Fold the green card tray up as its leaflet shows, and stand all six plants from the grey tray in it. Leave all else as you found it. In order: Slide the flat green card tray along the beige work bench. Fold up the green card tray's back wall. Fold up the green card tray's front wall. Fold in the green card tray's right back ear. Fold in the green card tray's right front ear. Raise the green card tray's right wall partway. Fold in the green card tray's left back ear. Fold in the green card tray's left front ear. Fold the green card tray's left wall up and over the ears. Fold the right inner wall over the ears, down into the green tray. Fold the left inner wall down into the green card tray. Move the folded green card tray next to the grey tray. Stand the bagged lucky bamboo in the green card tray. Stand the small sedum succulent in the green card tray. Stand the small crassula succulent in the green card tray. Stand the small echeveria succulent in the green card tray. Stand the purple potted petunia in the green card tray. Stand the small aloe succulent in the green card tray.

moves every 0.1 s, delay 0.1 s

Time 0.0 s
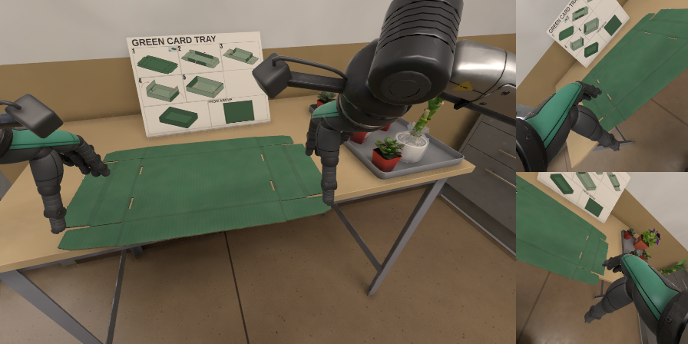C538 R524558325500600500500500600096t515488623i521606624m504606625r487607622l472604602e602535276 L432565319500600500500500400096t515512623i521394624m504394625r488393622l472396602e379561245 E499525

hold
E507509
E522531
E537553
E543562
E534549
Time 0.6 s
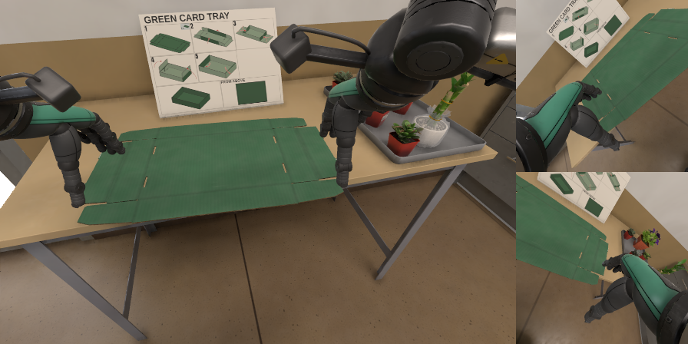C543 R531556324500600500507500600096t515488623i521606624m504606625r487607622l472604602e605533270 L438563324500600500494500400096t515512623i521394624m504394625r488393622l472396602e381559254 E503530

hold
hold
hold
hold
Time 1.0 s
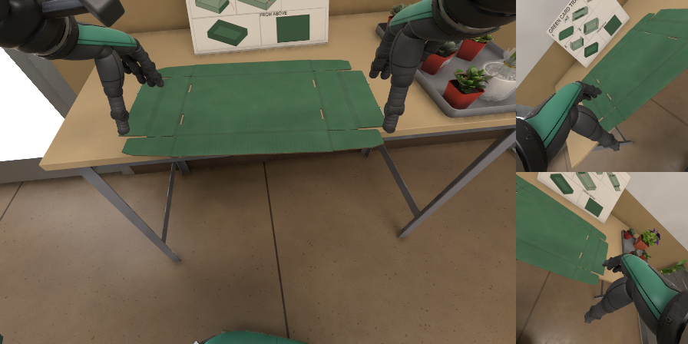C553 R542553322500600500518500598096t515488623i521606624m504606625r487607622l472604602e609530260 L450560333500600500482500402096t515512623i521394624m504394625r488393622l472396602e385556270 E510540

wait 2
R500499500 L500499500
R500494499e499496499 L500494499e500496499
R500486498501500500500e499488496 L500486499501500500500e500487497
R500477498e498479494 L500477498e501479496
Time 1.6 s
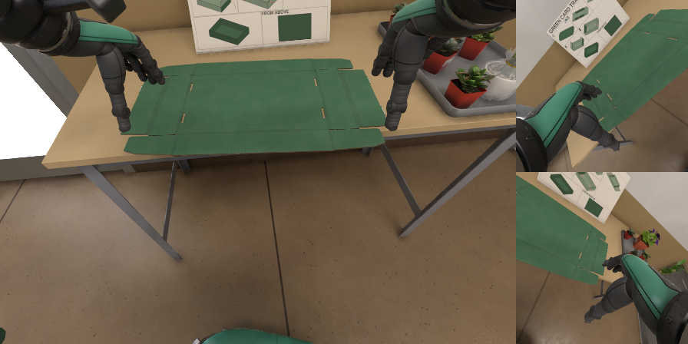C553 R542552323500600500519500598096t515488623i521606624m504606625r487607622l472604602e609531260 L450560333500600500482500402096t515512623i521394624m504394625r488393622l472396602e385557270 E510540

R500472498e497474494 L500472498e502476497
R499472499e496473494 L500472499e503476498
R500478500e497476494 L500477500e503478497
R500482501e497478494 L500482501e502480496
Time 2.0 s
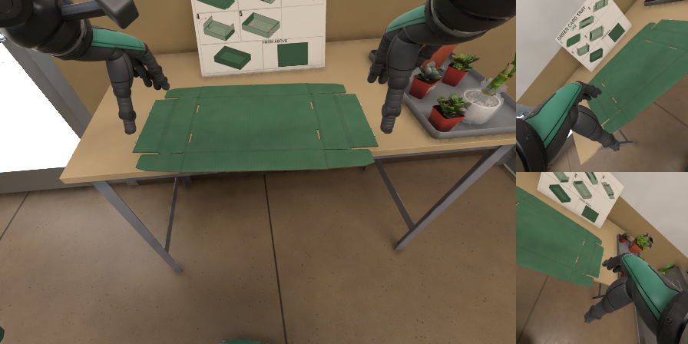C550 R543552327500600501519499598096t515488623i521606624m504606625r487607622l472604602e609531262 L451559338500600501482501402096t515512623i521394624m504394625r488393622l472396602e387557275 E510540

R500484501e498480494 L501484501e502481496
R500489501e498482494 L501488501e502483494
R500496501499500500500e499490496 L501495501499500500500e501490495
L500501500e501497498
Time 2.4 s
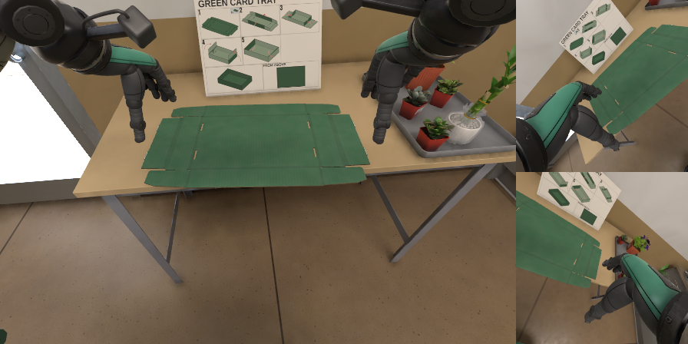C547 R544556332500600501519499598096t515488623i521606624m504606625r487607622l472604602e609532264 L452563342500600500482500402096t515512623i521394624m504394625r488393622l472396602e389560277 E510540

hold
L500499501
R500498500
hold
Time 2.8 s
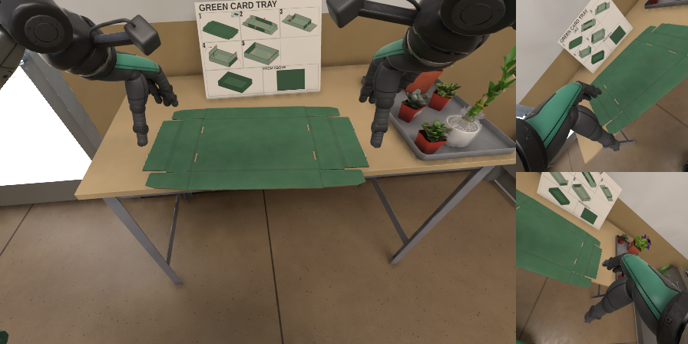C547 R544558332500600500519500598096t515488623i521606624m504606625r487607622l472604602e609533264 L452565343500600499482499402096t515512623i521394624m504394625r488393622l472396602e389560277 E510540

B504502504
B510505511
B518508519
B525510525
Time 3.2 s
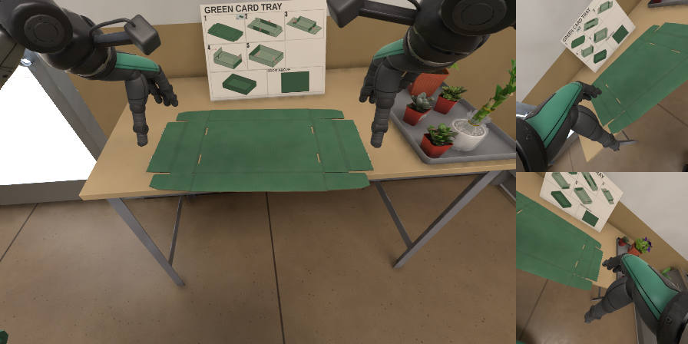C547 R544557333500600500519500598096t515488623i521606624m504606625r487607622l472604602e608534265 L452564343500600500482500402096t515512623i521394624m504394625r488393622l472396602e389561279 E510540

B530513531
B533515535
B536517538
B537517539
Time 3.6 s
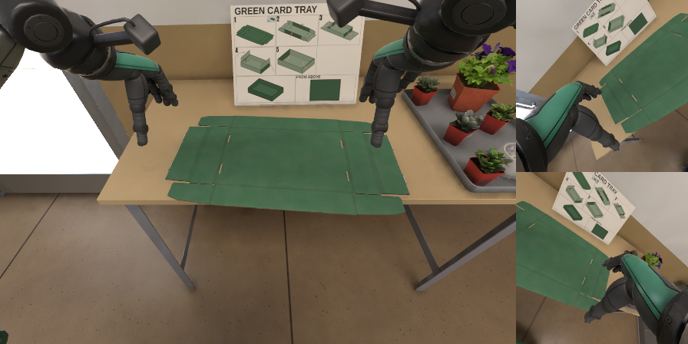C547 R544558332500600500519500598096t515488623i521606624m504606625r487607622l472604602e608533264 L452565343500600499482499402096t515512623i521394624m504394625r488393622l472396602e389560277 E510540

B536516537
B533515534
B528513530
B523510524
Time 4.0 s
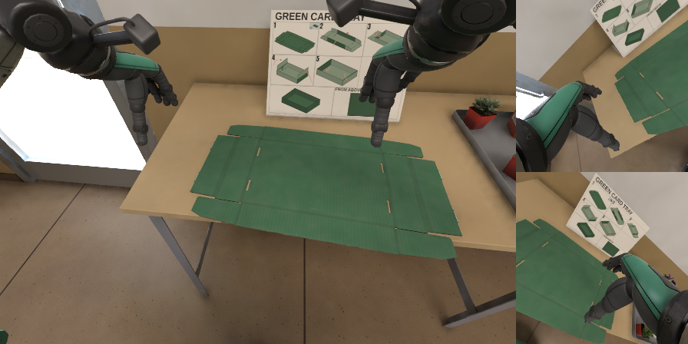C547 R544558332500600500519500598096t515488623i521606624m504606625r487607622l472604602e610533260 L452565343500600499482499402096t515512623i521394624m504394625r488393622l472396602e390560276 E510540

B516507517
B509504509
hold
hold
